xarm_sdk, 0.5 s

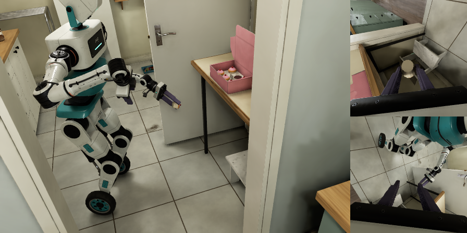R 397 -339 1043, -11 60 -79, 3 80 60, 58. L 525 102 715, 79 -35 -50, -38 37 -85, 43. Base. Camera 802 -1443 1679, -16 82 -56, 99 13 -9
right.set_servo_cartesian([397.3, -339.5, 1043.4, 142.8, -6.0, -177.4])
right.set_gripper_position(386)
left.set_servo_cartesian([525.4, 102.5, 715.3, -120.7, 9.0, -119.1])
left.set_gripper_position(289)
base.move(0.0, 0.0, 0.0)

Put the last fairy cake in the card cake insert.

right.set_servo_cartesian([433.9, -283.5, 1084.4, 132.4, -6.7, -176.1])
left.set_servo_cartesian([544.5, 30.7, 818.4, -112.2, 20.0, -131.6])
left.set_gripper_position(282)
base.move(0.2, 0.0, 0.0)
